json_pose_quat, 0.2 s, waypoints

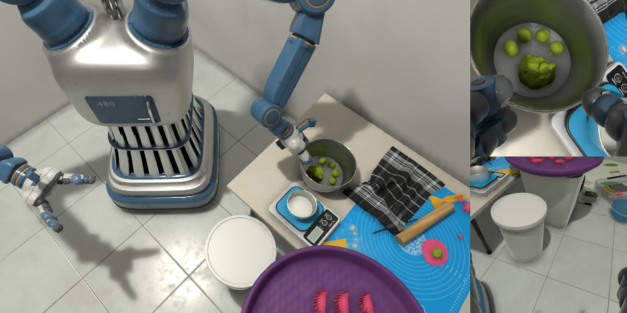R 431 -116 246, 39 84 -37, 90 -43 -4, 115, tips 0 -72 116, 15 70 117, -15 70 117. L 238 536 153, 14 62 -77, 94 17 31, 51, tips 0 37 116, 16 -36 117, -15 -37 117. Camera 736 309 1022, -49 0 -87, 2 100 0
{"right": {"position": [0.431, -0.116, 0.246], "rotation": [0.313, -0.705, -0.431, -0.468], "gripper": 0.115, "thumb": [0.000, -0.072, 0.116], "index": [0.015, 0.070, 0.117], "middle": [-0.015, 0.070, 0.117]}, "left": {"position": [0.238, 0.536, 0.153], "rotation": [0.139, -0.565, -0.753, -0.307], "gripper": 0.051, "thumb": [0.000, 0.037, 0.116], "index": [0.016, -0.036, 0.117], "middle": [-0.015, -0.037, 0.117]}}

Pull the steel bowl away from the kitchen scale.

{"right": {"position": [0.430, -0.116, 0.246]}, "left": {"position": [0.196, 0.554, 0.140], "rotation": [0.095, -0.525, -0.789, -0.303], "gripper": 0.048, "thumb": [0.000, 0.035, 0.116], "index": [0.016, -0.034, 0.117], "middle": [-0.015, -0.035, 0.117]}}
